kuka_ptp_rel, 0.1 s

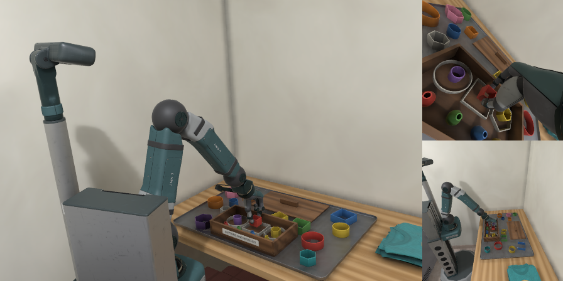R joints 21 9 133 1 -4, 487 -147 67, -1 -4 -100, 95 -30 0, 16, tips 15 24 125, 15 67 125, 7 44 67. Torso joints 542. Camera -779 -575 780, 87 40 -29, 39 -92 -8

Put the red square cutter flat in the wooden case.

PTP_REL {A1 -0.06, A2 0.67, A3 -0.10, A4 -0.54, A5 0.04}
GRIP(1.3)
